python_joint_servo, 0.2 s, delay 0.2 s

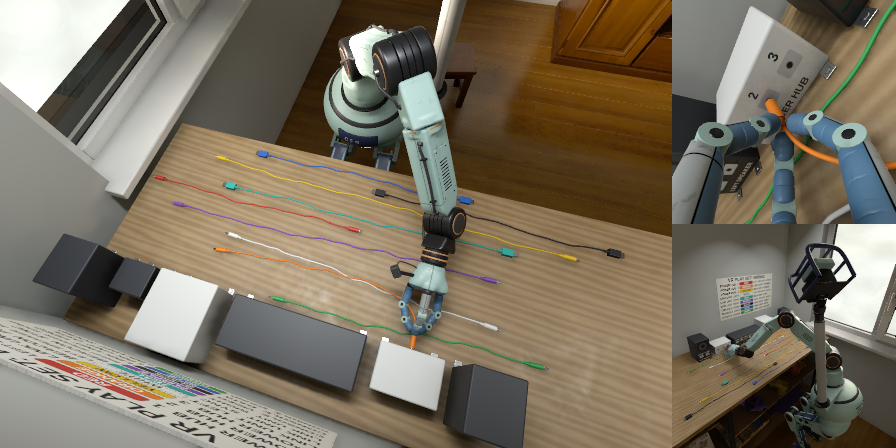R joints -36 37 95 55 -45 142, 641 319 821, 92 1 -38, -38 0 -92, 7, tips 0 -12 146, 10 6 146, -10 6 146. Torso joints 97. Base. Camera 789 226 1649, -38 -18 -91, -31 95 -6
arm.servo_j([-0.632, 0.644, 1.660, 0.954, -0.787, 2.480])
arm.gripper.move(0.007)
arm.move_thumb(0.000, -0.012, 0.146)
arm.move_index(0.010, 0.006, 0.146)
arm.move_middle(-0.010, 0.006, 0.146)
torso.move(0.097)
base.move(0.000, 0.000, 0.000)

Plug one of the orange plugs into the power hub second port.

arm.gripper.move(0.000)
arm.move_thumb(0.000, -0.004, 0.147)
arm.move_index(0.004, 0.002, 0.147)
arm.move_middle(-0.004, 0.002, 0.147)
